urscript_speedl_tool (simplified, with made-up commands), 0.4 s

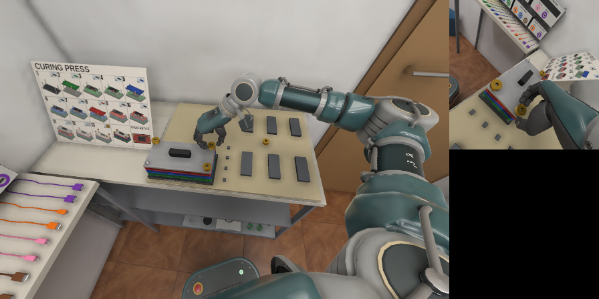R -45 460 364, 0 100 0, -100 0 -10, 30, tips 14 25 124, 24 69 125, 7 69 125, -10 40 62, -21 39 57. Base. Head -17 53. Camera 570, 0 80 59, 100 0 0

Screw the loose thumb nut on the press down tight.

speedl(in_tool([0.000, 0.000, 0.003, 0.01, -0.01, -2.03]), a=5)
rq_move(186)
set_thumb([0.002, 0.006, -0.001])
set_index([0.000, -0.007, 0.000])
set_middle([0.000, -0.010, 0.000])
set_ring([0.000, 0.000, 0.010])
set_little([-0.001, 0.000, 0.003])
set_base([0.000, 0.000, 0.000])
set_head([0.00, 0.00])
